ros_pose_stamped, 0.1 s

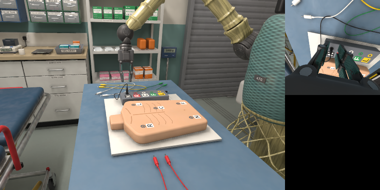R 772 -313 123, 5 25 -97, -98 20 0, 28. Base. Camera 1009 590 435, -32 -86 -40, -94 33 3
pose: {position: {x: 0.7716, y: -0.3132, z: 0.1227}, orientation: {x: -0.625, y: 0.770, z: 0.083, w: 0.100}}
gripper: {position: 0.0278}
base: {forward: 0.0000, left: 0.0000, turn_left: 0.000}

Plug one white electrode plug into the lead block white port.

pose: {position: {x: 0.7786, y: -0.3247, z: 0.1573}, orientation: {x: -0.672, y: 0.737, z: 0.052, w: 0.056}}
